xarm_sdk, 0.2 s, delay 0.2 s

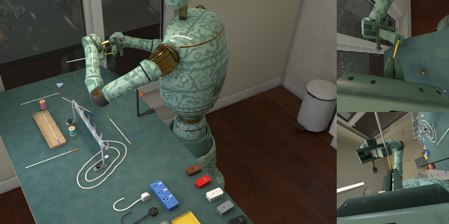R 440 36 257, -39 90 21, -30 9 -95, 5. L 484 76 254, 17 -68 -71, -47 58 -67, 3. Base. Camera -527 1585 1359, 29 -71 -64, -91 -40 3
right.set_servo_cartesian([440.5, 35.6, 256.9, -77.5, 13.6, 26.4])
right.set_gripper_position(39)
left.set_servo_cartesian([484.0, 75.7, 253.6, -136.7, -12.7, -152.9])
left.set_gripper_position(21)
base.move(0.0, 0.0, 0.0)

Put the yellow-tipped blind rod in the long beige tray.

right.set_servo_cartesian([447.2, 39.2, 254.9, -77.6, 13.6, 26.4])
right.set_gripper_position(0)
left.set_servo_cartesian([483.6, 75.6, 253.9, -136.7, -12.7, -153.0])
left.set_gripper_position(0)
